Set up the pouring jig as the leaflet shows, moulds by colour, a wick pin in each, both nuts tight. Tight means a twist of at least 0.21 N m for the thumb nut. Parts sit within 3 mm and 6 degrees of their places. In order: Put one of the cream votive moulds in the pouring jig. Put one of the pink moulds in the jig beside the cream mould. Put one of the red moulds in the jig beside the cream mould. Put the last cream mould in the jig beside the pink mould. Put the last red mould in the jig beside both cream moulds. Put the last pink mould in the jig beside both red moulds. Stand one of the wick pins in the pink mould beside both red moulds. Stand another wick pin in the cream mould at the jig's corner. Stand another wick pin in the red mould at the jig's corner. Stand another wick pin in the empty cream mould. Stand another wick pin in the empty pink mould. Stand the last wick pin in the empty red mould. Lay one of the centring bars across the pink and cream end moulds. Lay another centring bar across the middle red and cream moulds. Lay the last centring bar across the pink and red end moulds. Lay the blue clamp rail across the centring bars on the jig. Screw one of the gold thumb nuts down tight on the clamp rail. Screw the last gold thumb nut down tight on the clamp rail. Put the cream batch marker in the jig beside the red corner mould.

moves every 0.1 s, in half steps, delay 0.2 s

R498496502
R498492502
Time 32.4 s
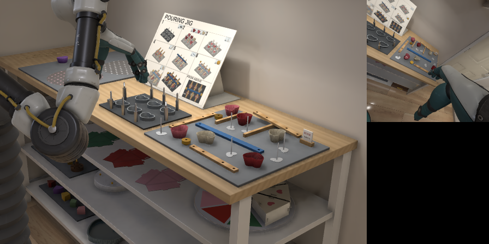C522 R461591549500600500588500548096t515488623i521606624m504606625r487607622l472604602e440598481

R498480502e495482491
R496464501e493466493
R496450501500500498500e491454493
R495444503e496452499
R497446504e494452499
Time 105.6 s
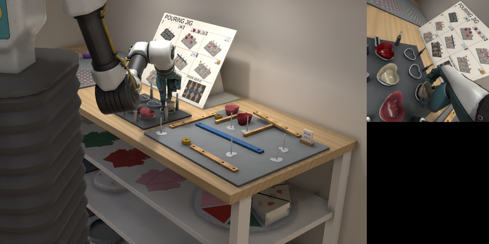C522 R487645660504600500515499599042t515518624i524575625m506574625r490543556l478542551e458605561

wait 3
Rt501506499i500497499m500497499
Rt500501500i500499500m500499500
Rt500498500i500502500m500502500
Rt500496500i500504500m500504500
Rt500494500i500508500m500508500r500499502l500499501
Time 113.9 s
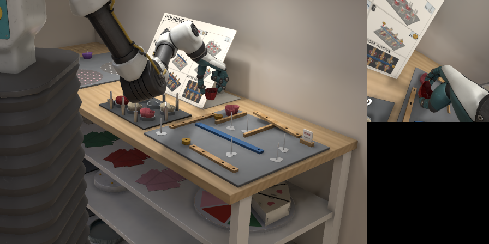C522 R523631653501600500588499548042t515518624i524575625m506573625r490543556l478542550e474598566

R424480534502460500500
R424482534500460500500
R424488534500462500500
R424494534500462500500
R424504534500460500500
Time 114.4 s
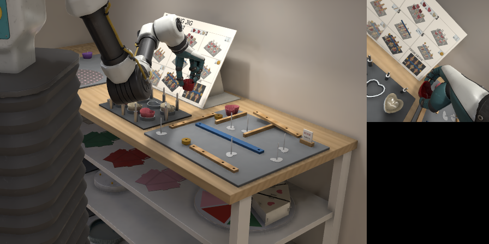C522 R504626661501600500566499575042t515518624i524575625m506573625r490543556l478542550e464601569

R424512535502460500500
R424524534502462500500
R429536532500464500500
R444550524500472500500
R459560516500480500500
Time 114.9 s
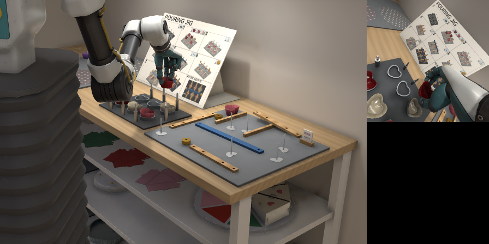C522 R485629671501600501536499593042t515518624i524575625m506573625r490543556l478542550e452602574

R477554507500488502500
R488542502
R494520501502498500500
R496506499
hold
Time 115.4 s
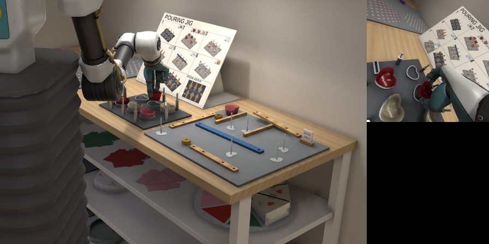C522 R476641675501600500520500598042t515518624i524575625m506573625r490543556l478542550e447602576

hold
hold
R500506500
R500516500
R498522500
R498518498
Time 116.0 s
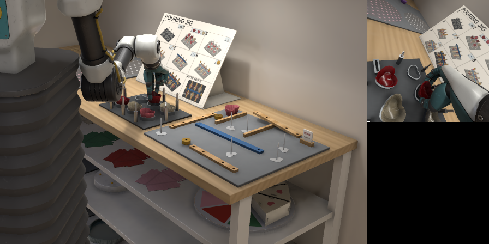C522 R476644675501600501520499598042t515518624i524575625m506573625r490543556l478542550e447602575

R498510498
hold
hold
hold
Rt500506499i499497499m500497499
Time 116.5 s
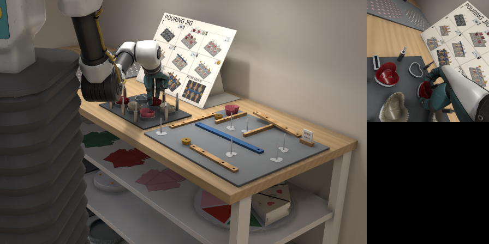C522 R476648675501600501520499598042t515518624i524575625m506573625r490543556l478542550e447603575

Rt501500500i500499500m500499500
Rt500498500i500502500m500502500
Rt500496500i500504500m500505500
Rt500494500i500507500m500509500r500499502l500499501
Rr500497503l501498505
Rt500497500r500498506l500499504
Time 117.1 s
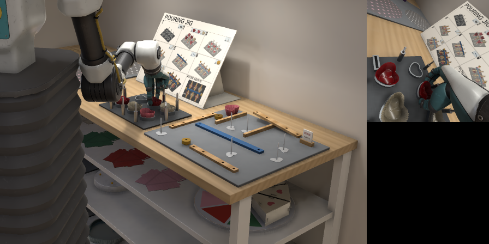C522 R476648675501600501520499598046t515515624i524577625m506575625r490543556l478542550e447603575

Rr500499504l501498504
R498490500l501499504
R498476500t500501500r500501504l501499504
R500456500500502500500
R502440498r500500502l500500502
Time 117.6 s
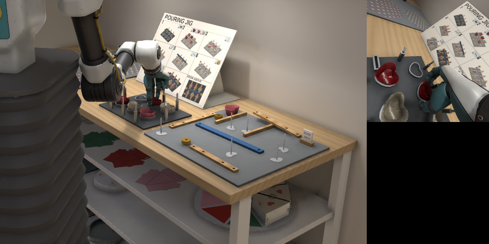C522 R476648675501600501520499598058t515510624i524583625m506583625r490540561l478539555e447603575

R515432494498508500500r500500502
R534430489498518500500r500499501
R553442485500528500500
R565466483500534500500
R571484482500538500500
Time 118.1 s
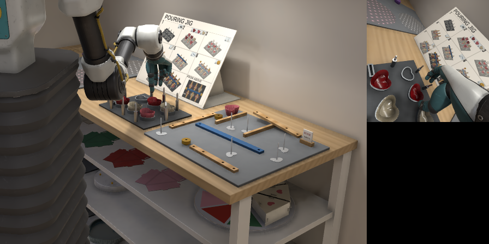C522 R479634674501600500526500597057t515511624i524583625m506583625r490541565l479539559e449602576

R571492482500538500500
R572496480498538500500
R572498480498538500500
R574504480500540498500
R572508480500538498500
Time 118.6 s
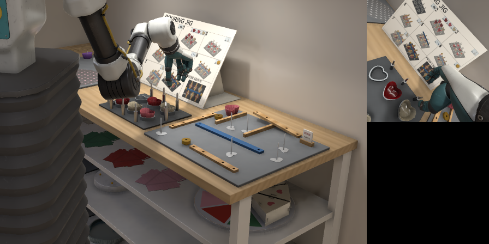C522 R498630670500600500555500583057t515511624i524583625m506583625r490540566l479539559e459600576

R572512480500538498500
R574512480500538500500
R572516480500538500500
R572516480500538498500
R572516480500538498500
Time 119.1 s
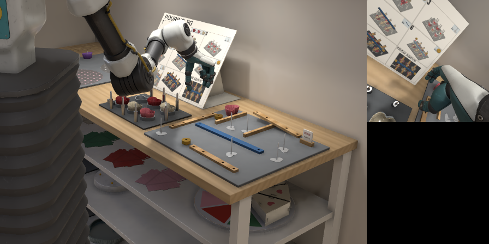C522 R517633665500600500580500559057t515511624i524583625m506583625r490540566l479539559e467597576

R571516482500538498500
R565518483500536500500
R555516484500530500500
R544516486500524498500
R532516488500518498500
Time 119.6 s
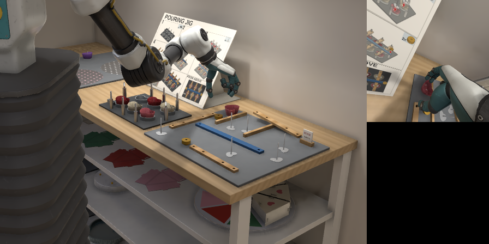C522 R536638661500600500596500529057t515511624i524583625m506583625r490540566l479539559e474591582

R519512493500512498500
R507504495
hold
hold
hold
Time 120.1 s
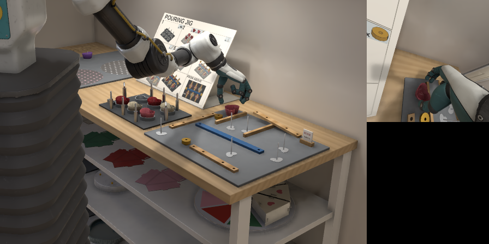C522 R544643659500600500599500515057t515511624i524583625m506583625r490540566l479539559e476588586

R498496500
hold
hold
hold
R498508498
R498522498500500502500
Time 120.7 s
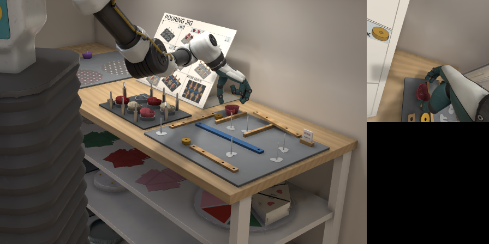C522 R544643659500600500599500515057t515511624i524583625m506583625r490540566l479539559e475588586

R498524498
R498518498
R498508498
hold
hold
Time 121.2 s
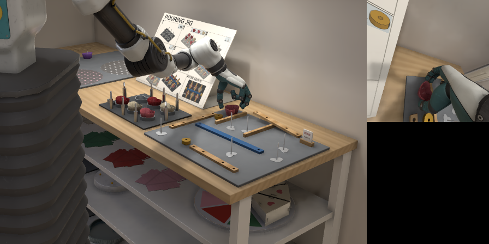C522 R544648659499600500599501515057t515511624i524583625m506583625r490540566l479539559e475587588

hold
Rt500505500i499494500m500495500
hold
Rt500505500
Rt500504500i500495500m500495500
Rt500504500
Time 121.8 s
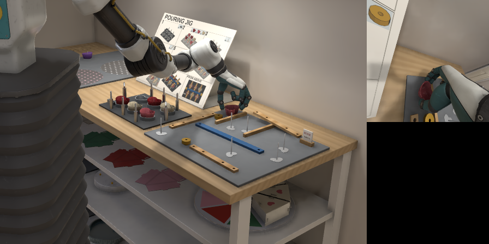C522 R544648659500600500599501515048t515515624i523578625m506578625r490540566l479539559e475587588

Rt500499500i500501500m500496500
Rm500495500
Rt500503500i500498500m500499500
Rt500510499i500495500m500499500r500500499l500500499
Rt501515498i500493499m500497499r500500497l501500497
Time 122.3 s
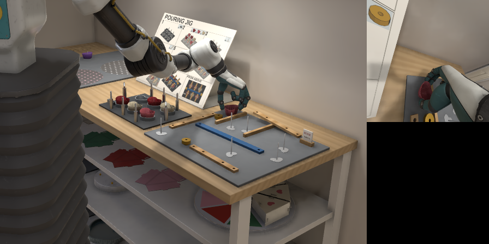C522 R544648659499600500599501515046t515514624i524578625m506573625r490540566l479539559e475587588

hold
Rt501513498i499492499m500493498r500500497l501501497
Rt501512498r500500497l501500497
hold
Rr500500497l500500498
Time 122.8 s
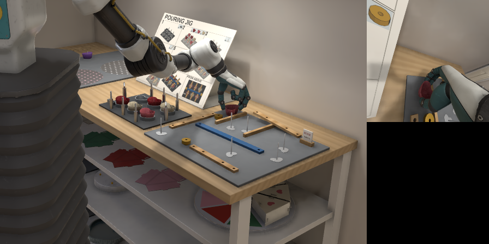C522 R544648659499600500599501515042t515518624i524576625m506574625r490540562l479539556e475587588

hold
R498484498r500501497l500501498
R494472499500498500500
R483458504500492500500
R466452509500484500500r499501499l500501499
R441452520500476500500
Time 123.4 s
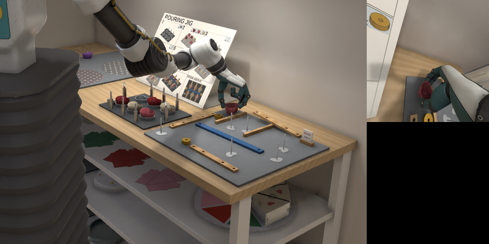C522 R544646659499600500599501516042t515518624i524575625m506573625r491541558l479540552e475587587

R419460529498466500500
R408466533500462500500r500501499l500501499
R408468533500460500500
R410470533500460500500
R410470533500460500500
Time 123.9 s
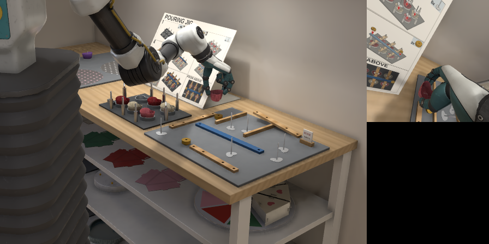C522 R529636665500600499592500538042t515518624i524575625m506573625r490542557l479541551e470593582

R411472532500460500500
R409472531500460500500
R406474533500460500500
R408476533500462500500
R410482533502462500500
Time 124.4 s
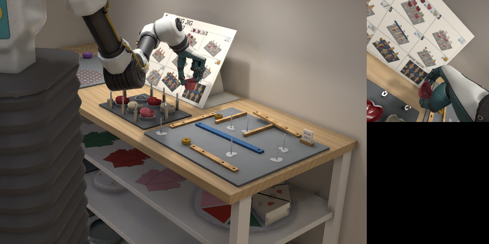C522 R506629673501600499573500568042t515518624i524575625m506573625r490542556l478542551e460597583

R410490533502460500500
R410498533500460502500
R408508533500460502500
R411522532500462500500
R415536528502464500500
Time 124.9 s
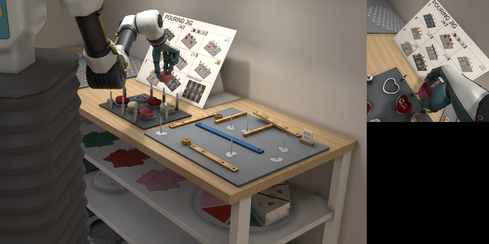C522 R483626682501600500545500589042t515518624i524575625m506573625r490542556l478542551e447597587

R436552521502472500500t502513499r500501500
R460562512502484500500
R479558505500492500500
R490542501500496500500
R496520499
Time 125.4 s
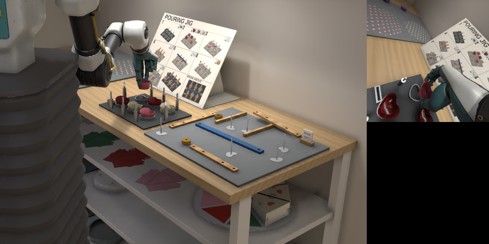C522 R465638689501600500519500598042t515517625i524575625m506573625r490543556l478542551e438596589

Rt501509498i499494499m500497499
hold
hold
Rt501511498m500496499
Rt501512498i499493499
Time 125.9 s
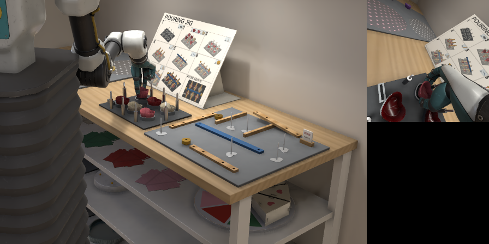C522 R464644689501600500518500598042t516517624i524575625m506573625r490543556l478542551e438596589

Rt501513498m500495499
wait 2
R498506502502502502500
R499514504
R500520502502502502500
R500516500
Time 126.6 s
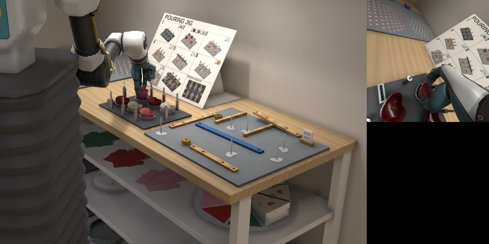C522 R464645690500600501518499598042t516517624i524575625m506573625r490543556l478542551e438596589

R498510498
hold
hold
hold
Rt500506499i500496499m500497499
Rt500501500i500499500m500499500
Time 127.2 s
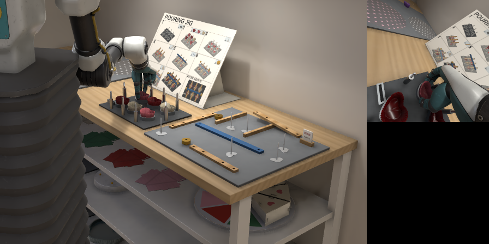C522 R464648690499600501519499598042t516517624i524575625m506573625r490543556l478542551e439596589

Rt500498500i500502500m500502500
Rt500496500i500505500m500505500
Rt500494500i500507500m500509500r500499502l500499501
Rm500508500r500498504l501497503
Rt500498500m500505500r500499503l500499504
Rr500499506l500499503
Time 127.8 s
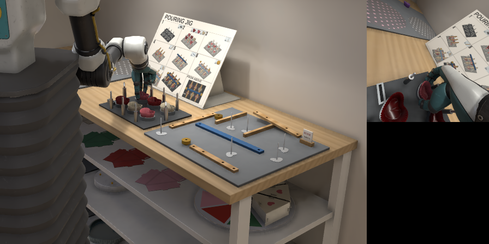C522 R464648690499600501519499598051t515513624i524580625m506578625r490543556l478542551e439596589

R498488500l500501504
R498474500r500499505l501499504
R500456498l501499504
R501442496r500500502
R514434486500496500500
